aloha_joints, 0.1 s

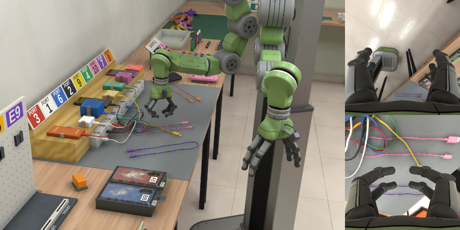R joints -7 -29 40 94 132 130 -46, 368 -166 89, 0 -2 -100, -100 -9 0, 26, tips 18 -21 131, 18 21 131, -18 21 131, -18 -21 131. L joints 66 -16 83 47 117 152 -124, 250 578 255, 0 0 -100, 100 10 0, 126, tips 18 74 147, 18 -74 147, -18 -74 147, -18 74 147. Torso joints 823. Base. Camera 847 1561 893, -27 -87 -41, -96 28 3
[1.154, -0.280, 1.451, 0.823, 2.040, 2.645, -2.156, 1.00, 0.018, 0.074, 0.147, 0.018, -0.074, 0.147, -0.018, -0.074, 0.147, -0.018, 0.074, 0.147, -0.118, -0.513, 0.691, 1.632, 2.301, 2.275, -0.797, 0.21, 0.018, -0.021, 0.131, 0.018, 0.021, 0.131, -0.018, 0.021, 0.131, -0.018, -0.021, 0.131, 0.823, 0.000, 0.000, 0.000]

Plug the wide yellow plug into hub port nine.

[1.154, -0.281, 1.451, 0.823, 2.040, 2.646, -2.156, 1.00, 0.018, 0.074, 0.147, 0.018, -0.074, 0.147, -0.018, -0.074, 0.147, -0.018, 0.074, 0.147, -0.137, -0.622, 0.693, 1.696, 2.355, 2.208, -1.020, 0.21, 0.018, -0.021, 0.131, 0.018, 0.021, 0.131, -0.018, 0.021, 0.131, -0.018, -0.021, 0.131, 0.823, 0.000, 0.000, 0.000]
